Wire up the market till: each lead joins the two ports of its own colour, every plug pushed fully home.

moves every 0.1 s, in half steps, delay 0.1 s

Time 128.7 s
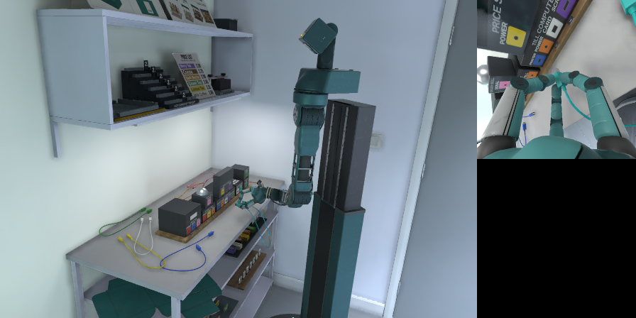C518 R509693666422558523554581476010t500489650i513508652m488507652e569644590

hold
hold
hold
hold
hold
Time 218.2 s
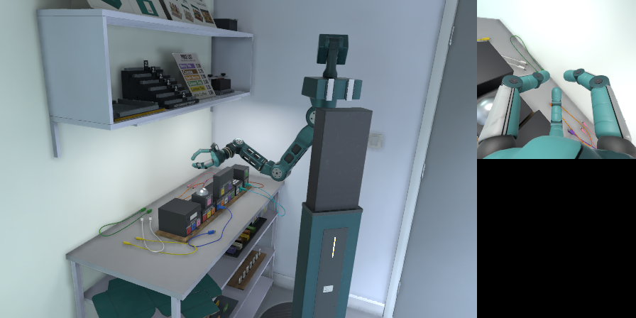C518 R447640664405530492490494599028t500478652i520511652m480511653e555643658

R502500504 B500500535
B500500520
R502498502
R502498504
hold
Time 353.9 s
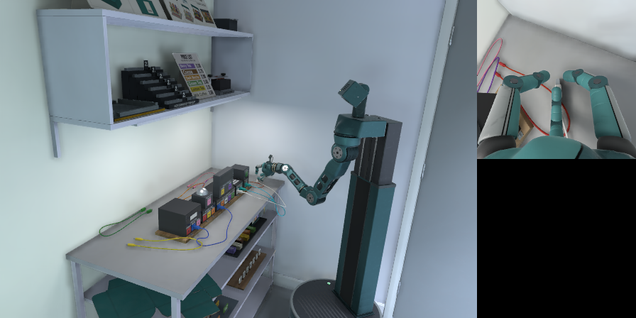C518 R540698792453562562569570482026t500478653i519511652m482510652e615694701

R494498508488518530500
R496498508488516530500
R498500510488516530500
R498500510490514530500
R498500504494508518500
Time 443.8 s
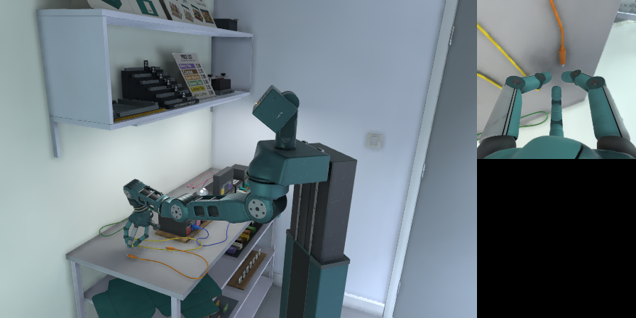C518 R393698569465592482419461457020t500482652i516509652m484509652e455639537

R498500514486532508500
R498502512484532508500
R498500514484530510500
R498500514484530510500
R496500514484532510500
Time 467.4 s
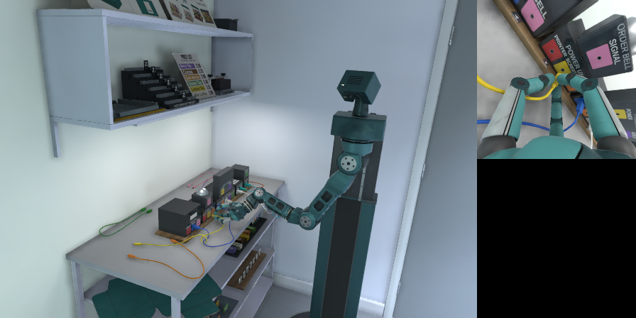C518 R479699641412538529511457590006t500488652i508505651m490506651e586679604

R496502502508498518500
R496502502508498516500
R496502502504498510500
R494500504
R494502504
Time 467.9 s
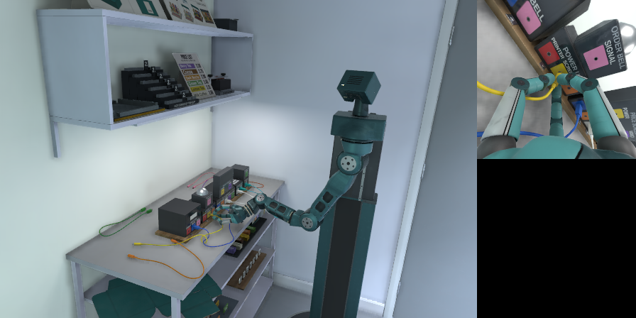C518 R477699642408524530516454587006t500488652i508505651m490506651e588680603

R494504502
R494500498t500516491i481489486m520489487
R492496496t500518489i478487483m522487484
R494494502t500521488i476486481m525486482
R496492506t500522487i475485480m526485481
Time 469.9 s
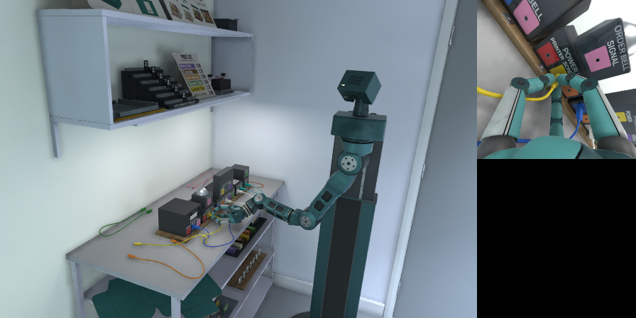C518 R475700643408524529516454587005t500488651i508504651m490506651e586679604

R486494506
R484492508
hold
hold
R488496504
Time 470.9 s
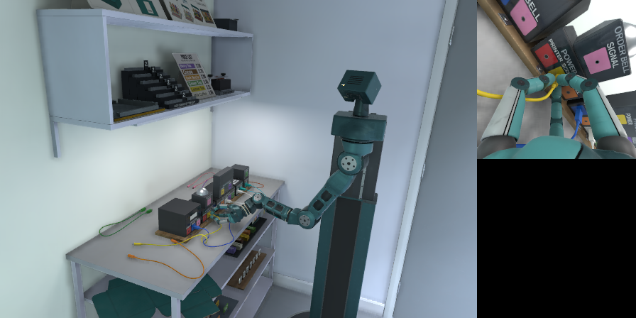C518 R474699643408525529515454587005t500488651i508504651m490506650e584678605

hold
R494498502
R500500500t500515491i482490486m520489487
Rt500501498i498499497m504498497
R502498500t500491500i510506501m492504501
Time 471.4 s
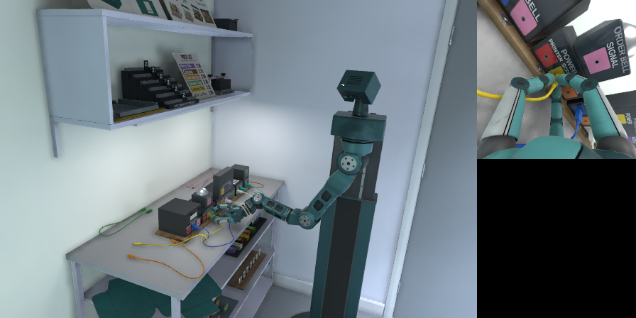C518 R474699643408524530516454587005t500488651i508505651m490506651e585679604

R506498498t500490501i512507502m490506502
R510500494t500490501i512507502m490506502
R522500488t500495501i505503501m495503501
R536498483t500497501m499500501
R554492475
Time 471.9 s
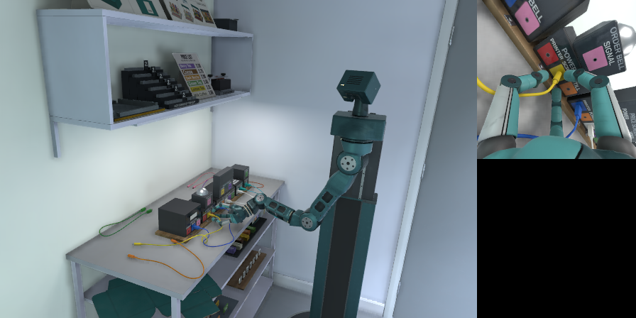C518 R478699642407524530516454587030t500476652i520512652m480512652e587680603

R567482469t500501500m501499500
R569460469t500502500
R560444475
R534460485
hold
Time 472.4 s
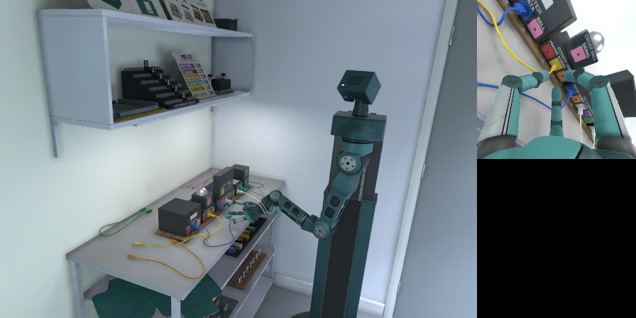C518 R495690634407524530516454587028t500477653i520511652m481511653e601686595

hold
hold
R500498500
hold
R508500500494502496500t500495500i505503500m495503500
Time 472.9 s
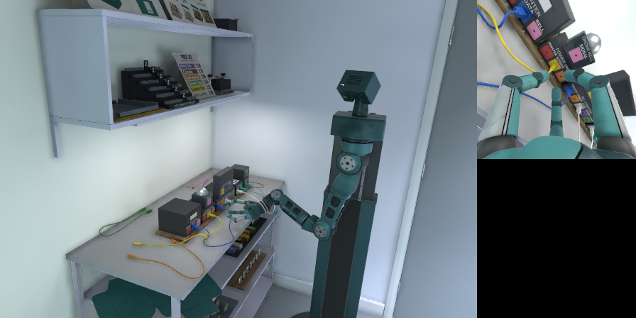C518 R495689634407524529516454587028t500477653i520511652m481511653e602686594

R518502498484508486500t500489500i509505500m490506500
R526502498476510480500t500485500i513508500m486508500
R528500498474510480500t500483499i515509500m485509500
R528500498476510480500t500483499i516509500m484509500
R526500498476512478500t500483500i516509500m484509500
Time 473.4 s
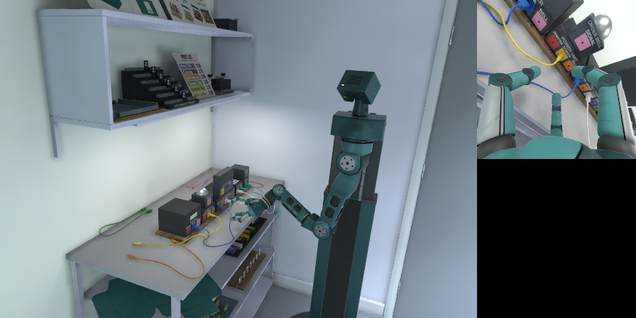C518 R501690634415542530517467593064t500459652i535520652m465520653e601686595

R520500498480508482500t500482500i516509500m484509500
R510500498t500484500i515509500m485508500
hold
hold
hold
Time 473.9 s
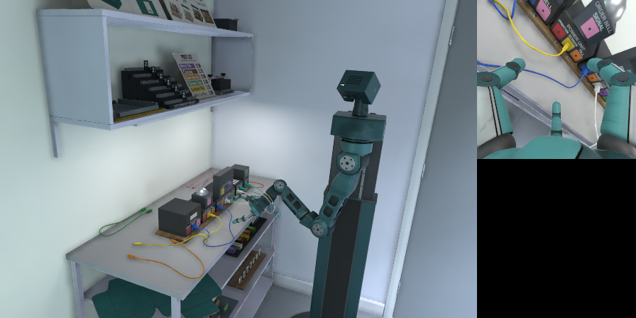C518 R504690633421554529518476595112t500435652i556532653m444532653e599685597

hold
R500500500500502500500 B504500500
B515500500
B529500501
B542500501
B551500501
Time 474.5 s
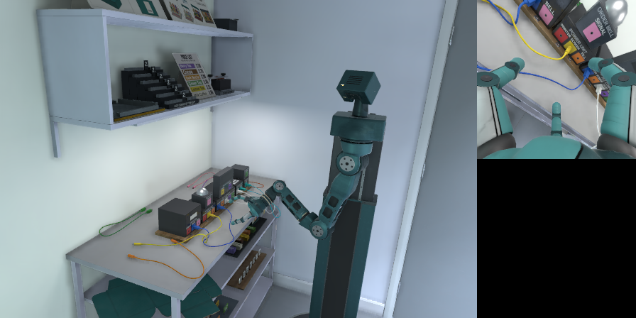C518 R502690628421554529519476595114t500435652i557533652m444533653e597685591

B557500501
B559500501
R500500502 B556500501
B550500501
B541500501
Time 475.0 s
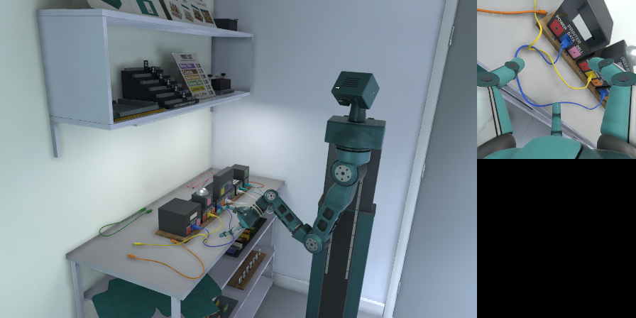C518 R490691599421554529519476595114t500435652i557533652m444533653e585685563

B529500501
B515500500
hold
hold
hold
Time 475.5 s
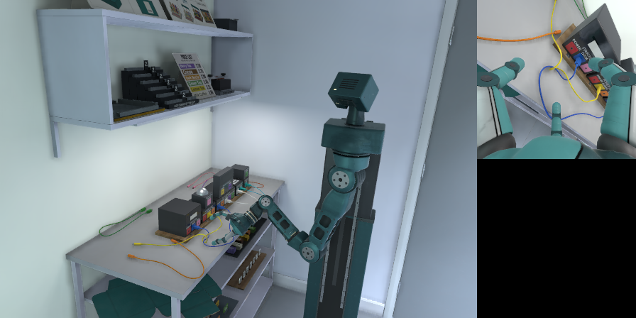C518 R484691586421554529518475595114t500435652i557533652m444533653e580685550

hold
hold
hold
hold
R498500502498502498500
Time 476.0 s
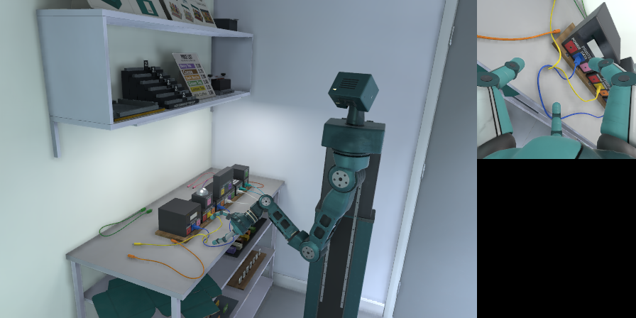C518 R484691586421554529518476595114t500435652i557533652m444533653e580685551

R488504498490508488500
R474506494484514480500
R468508495480516474500
R468508495478516474500
R470508496478518474500
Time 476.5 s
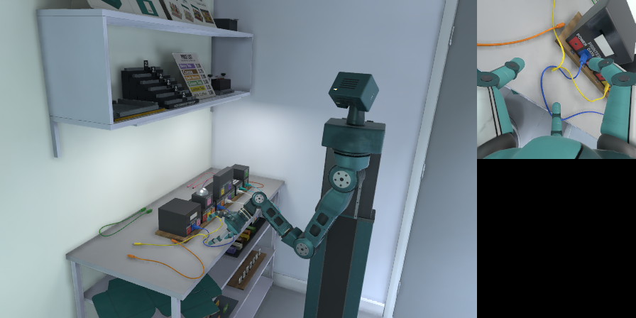C518 R480692586431567529524483595114t500435652i557533652m444533653e572682554

R472508496480518474500
R470508496480518474500
R470508494480518474500
R470508496480518474500
R470508496480516474500
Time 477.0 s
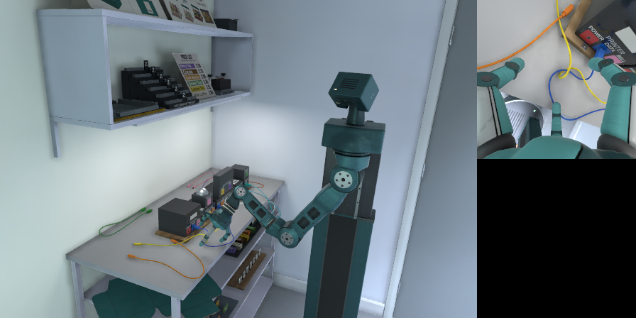C518 R472695585456586524538493592114t500435652i557533652m444533653e556674559

R470506496478518474500
R472506494480518474500
R472508494480518476500
R470510496480518476500
R468510497480518476500
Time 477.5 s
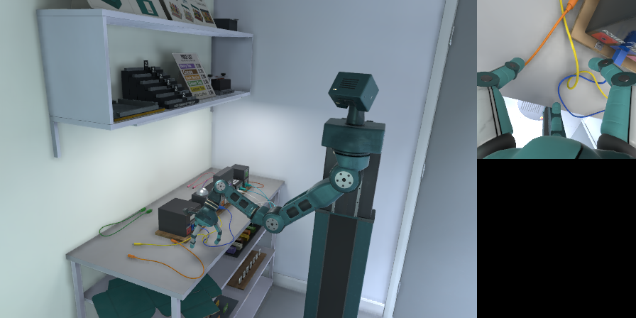C518 R465698583483598511552499585114t500435652i557533652m444533653e541661564

R470508498482518478500
R484506496488510486500
hold
R502502500500500500500
R502500500
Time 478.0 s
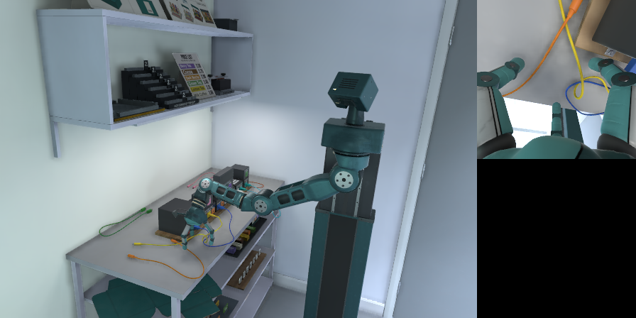C518 R460700582500600500562500579114t500435652i557533652m444533653e530645568

R500502500
R500518500
R500532500
R500530500
R500520498t500507500i498499500m501499500
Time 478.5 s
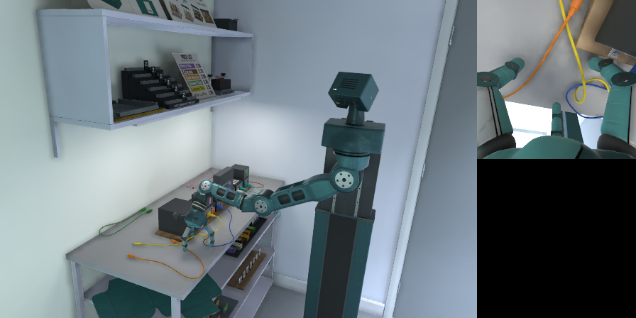C518 R460703582500600500562500579114t500435652i557533652m444533653e531646568

R498510494t500513500i493496500m506496500
R498502488t500514500i490494500m509495500
R496500486t500507500i490494500m510494500
R496500486i490494500m510494500
R496500488t500501500i490494500m510494500
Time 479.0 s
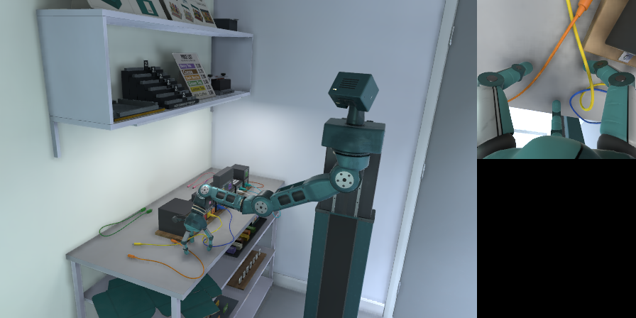C518 R459706580500600500562500579092t500449652i548527652m451528653e530646567

R496500488t500503500i490494500m510494500
R496500486t500508500i490494500m510494500
R496500486t500512500i490494500m511494500
R494500486t500512500i489494500m511494500
R494500486t500512500i489494500m511494500
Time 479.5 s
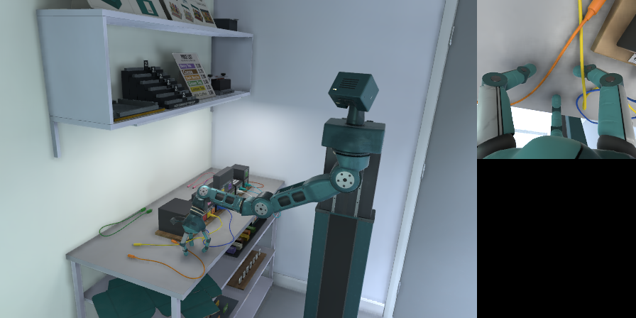C518 R458706576500600500562500579064t500456653i533519653m466520653e530647565

R496500486t500512500i489494500m511494500
R496500486t500512500i495497500m505497500
R496500486t500510500i495497500m505497500
R496500486t500505500m504498500
R496500488t500503499i495497498m505497498
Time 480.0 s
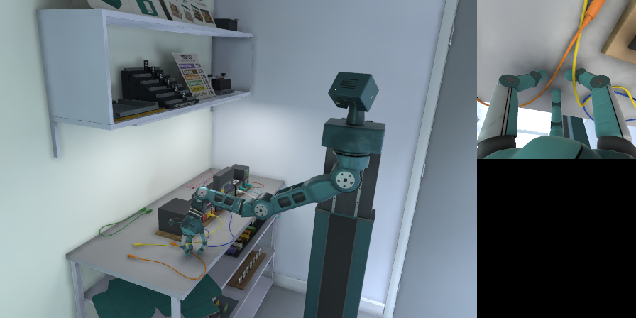C518 R457706572500600500562500579033t500475653i521512653m478513653e530647562

R496500488t500510496i486492494m514492494
R496500486t500501500i501500500m501500500
R496500486m497502502
R496500486
R494500486
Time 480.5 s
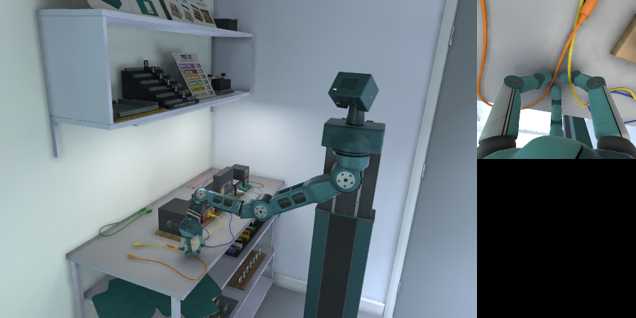C518 R456706568500600500562500579024t500479652i517510652m483510652e529648560

R494500486
R496500486
R496500486
R496500486
R496500486
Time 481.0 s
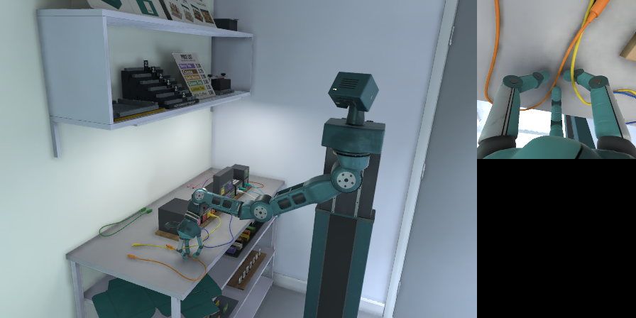C518 R454706565500600500562500579027t500478652i519511652m482511653e528648559

R496500488
R496500488
R496500486
R494500486m499501500
R494500486
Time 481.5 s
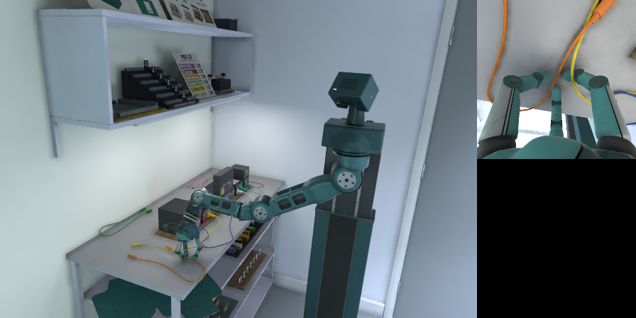C518 R453706561500600500562500579027t500478652i519511652m482511653e527647556

R496500486
R496500488
hold
R500498498i499500500
R500488498
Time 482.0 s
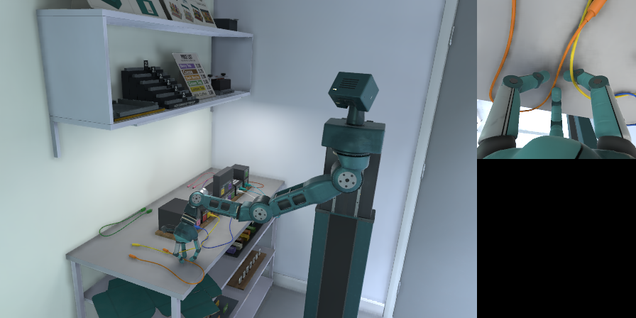C518 R452706558500600500562500579027t500478652i519511652m481511652e527647555

R500474500
R500456500
R500442500
R500426500
R500420500
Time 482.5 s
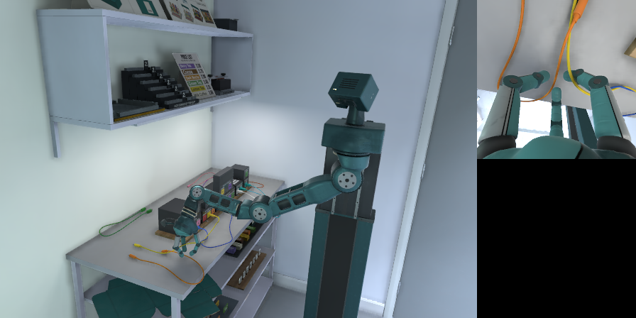C518 R452697558500600500562500579027t500478652i519511653m481511652e527647555

R500448500
R502482498
hold
hold
R500502500
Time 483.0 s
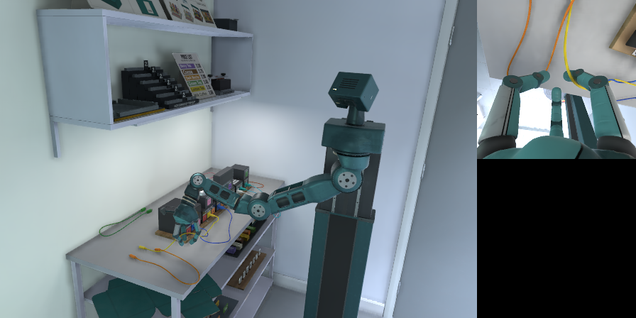C518 R452686558500600500562500579027t500478652i519511653m481511652e525644556

hold
hold
R500500500t500499500
R500506502t500494500i505503500m495503500
R498514502t500488500i512507500m490506500
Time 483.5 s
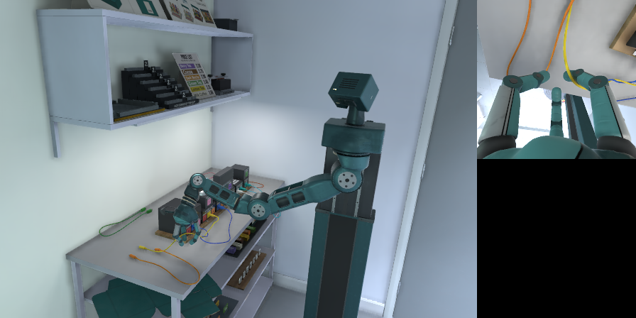C518 R452686558500600500562500579027t500478652i519511653m481511652e525644556

R498518504t500484500i518510499m486508500
R500516504t500483500i522513498m484509500
R500516504t500483500i523513498m484509500
R498518504t500488500i511506500
R498518504i501501501
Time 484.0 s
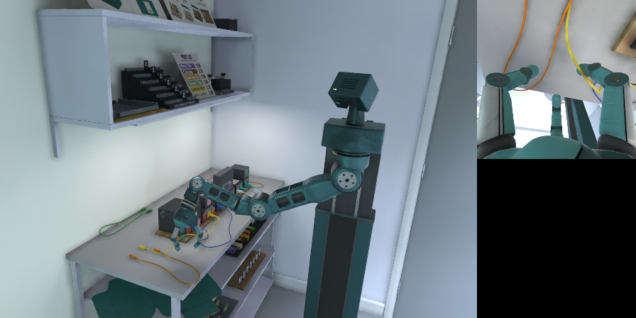C518 R452691559500600500562500579075t500456653i543525651m463522653e526644556

R500516504
R500516504
R500518504
R498518504
R498516504
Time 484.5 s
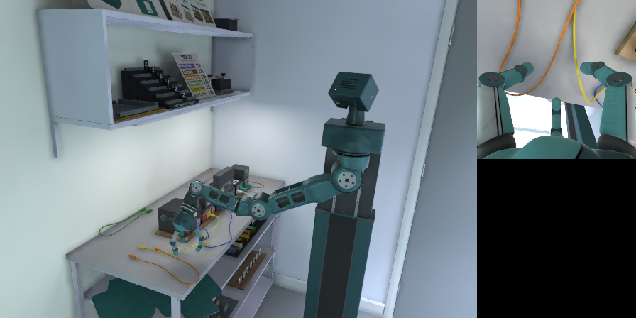C518 R452696560500600500562500579085t500449653i545526652m457525653e526644557

R498516504
R500518504
R500516504
R500516504
hold
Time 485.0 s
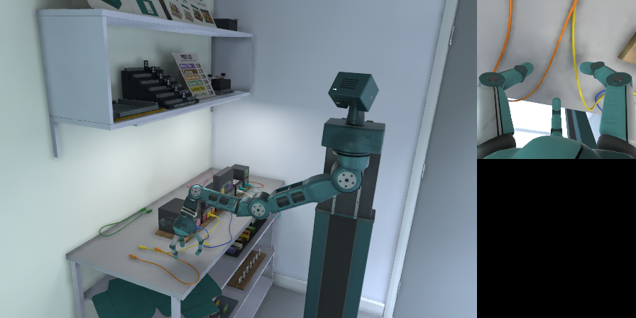C518 R451700561500600500562500579085t500449653i545526652m457525653e526644557

R500502500
hold
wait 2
R500492500
R500478500
R500462500
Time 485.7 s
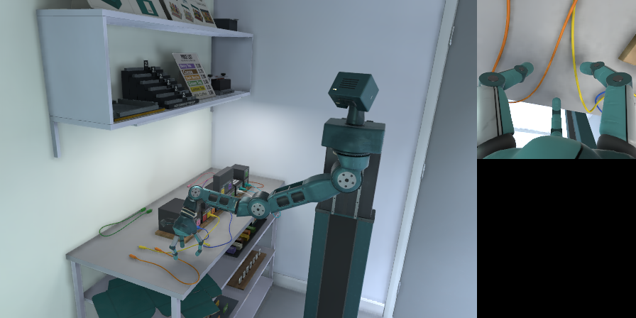C518 R451700561500600500562500579085t500449653i545526652m457525653e525644557

R498450494t500503500i498499500m502499500
R493452462504490506500t500509500i493496500m507496500
R485460428508478510500t500512500i490494500m510494500
R481466412510474512500t500512500i490494500m510494500
R481464410512474512500t500512500i490494500m511494500
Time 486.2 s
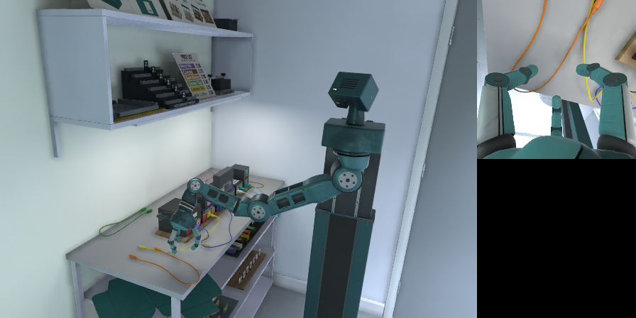C518 R449688551494600503553500585067t500459653i537522652m464521653e525644553

R483464412512474512500t500512500i490494500m511494500
R483462414510474512500t500512500i490494500m511494500
R483462414508474514500t500512500i490494500m511494500
R485462414510474514500t500505500i489494500m506496500
R485464412510474514500t500505500i495497500m505497500
